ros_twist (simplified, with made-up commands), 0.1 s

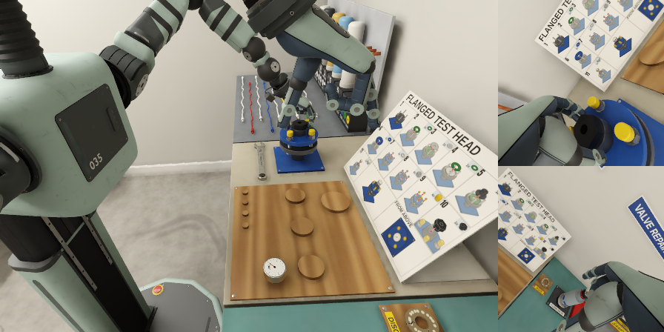R 508 -104 427, -1 0 -100, 100 1 -1, 61, tips 13 -11 103, 13 89 104, 5 37 62, -9 34 56. L 499 438 138, 0 -1 -100, -100 -6 1, 56, tips 12 -5 104, 20 -73 105, 5 -74 106, -8 -34 55. Base. Camera 464 -390 573, -14 79 -59, 99 13 -6

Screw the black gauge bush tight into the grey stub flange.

right_twist: {linear: {x: 0.000, y: 0.000, z: 0.000}, angular: {x: 0.00, y: 0.00, z: 0.00}}
right_gripper: {position: 0.061}
right_thumb: {thumb_x: 0.000, thumb_y: 0.000, thumb_z: 0.000}
right_index: {index_x: 0.000, index_y: 0.000, index_z: 0.000}
right_middle: {middle_x: 0.000, middle_y: 0.000, middle_z: 0.000}
right_ring: {ring_x: 0.000, ring_y: 0.000, ring_z: 0.000}
left_twist: {linear: {x: 0.006, y: 0.001, z: -0.004}, angular: {x: 0.05, y: -0.03, z: 2.03}}
left_gripper: {position: 0.056}
left_thumb: {thumb_x: 0.000, thumb_y: 0.000, thumb_z: 0.000}
left_index: {index_x: 0.000, index_y: 0.000, index_z: 0.000}
left_middle: {middle_x: 0.000, middle_y: 0.000, middle_z: 0.000}
left_ring: {ring_x: 0.000, ring_y: 0.000, ring_z: 0.000}
cmd_vel: {linear: {x: 0.000, y: 0.000}, angular: {z: 0.00}}
